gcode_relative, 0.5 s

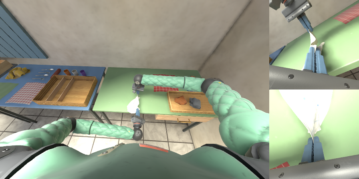R 674 -34 909, 2 0 -100, 24 97 0, 2. L 491 -31 894, 100 -5 -7, -9 -71 -70, 2. Base. Head 0 52. Camera 138 0 1667, 61 0 -79, 0 -100 0

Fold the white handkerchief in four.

T1 G91 G1 X3.4 Y24.1 Z26.5 A-0.1 B1.2 C10.2 S0.4
T2 G91 G1 X2.8 Y28.9 Z39.0 A-15.7 B1.0 C0.9 S0.2
